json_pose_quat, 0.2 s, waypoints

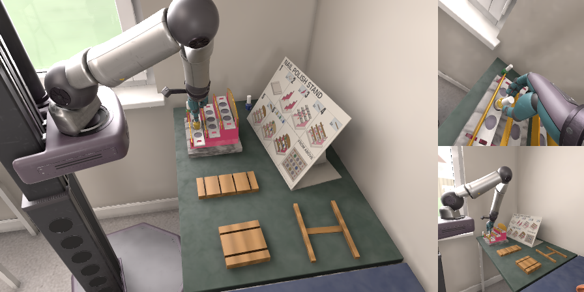R 410 177 873, 3 2 -100, 23 97 3, 27, tips 15 26 125, 24 68 125, 6 68 126, -10 40 65, -21 39 60. Base. Camera 156 -725 1544, 27 70 -67, 93 -38 -3
{"arm": {"position": [0.410, 0.177, 0.873], "rotation": [0.011, 0.117, 0.993, 0.012], "gripper": 0.027, "thumb": [0.015, 0.026, 0.125], "index": [0.024, 0.068, 0.125], "middle": [0.006, 0.068, 0.126], "ring": [-0.010, 0.040, 0.065], "little": [-0.021, 0.039, 0.060]}, "base": [0.000, 0.000, 0.000]}

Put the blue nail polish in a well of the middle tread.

{"arm": {"position": [0.410, 0.177, 0.884], "thumb": [0.015, 0.025, 0.125], "middle": [0.007, 0.069, 0.125], "ring": [-0.010, 0.040, 0.066], "little": [-0.021, 0.039, 0.059]}}
